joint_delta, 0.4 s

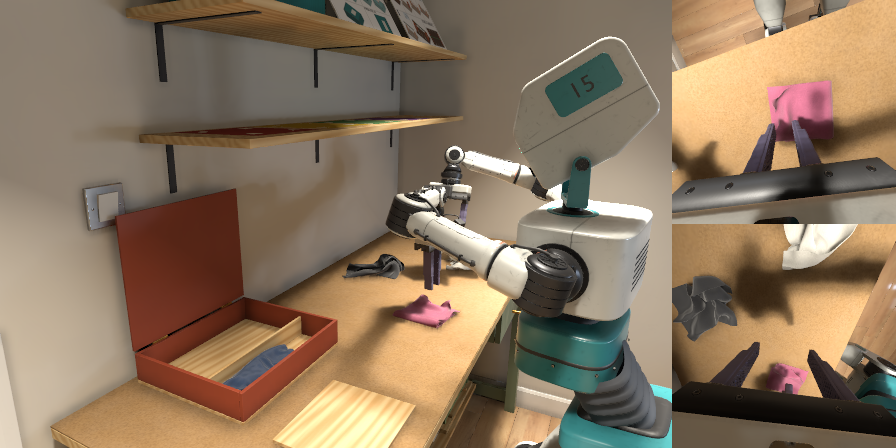R joints 107 50 -90 74 111 -101 -72, 515 -305 171, -4 24 -97, -99 -16 0, 89. L joints 105 -3 -97 73 107 -83 77, 443 -100 84, 0 -7 -100, -3 100 -7, 31. Torso joints 254. Base. Camera -179 1092 596, 62 -75 -25, -77 -63 -1

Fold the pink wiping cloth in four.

L506597484612494521510503 B500500500
